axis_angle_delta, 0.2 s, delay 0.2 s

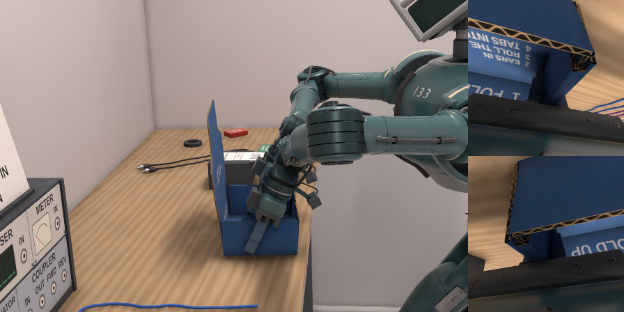R 465 -130 24, 51 2 -86, -1 100 1, 13. L 467 100 27, 44 2 -90, -2 100 1, 10. Base. Camera 426 1420 595, 5 -96 -28, -100 -4 -5

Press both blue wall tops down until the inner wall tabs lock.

right position: 0.0 -0.2 0.8; rotation: -0.19 -0.98 0.00 2.9; gripper: 1.8
left position: -0.1 0.0 -1.2; rotation: -0.11 -0.99 0.05 7.0; gripper: 0.7
base: 0.0 0.0 0.0
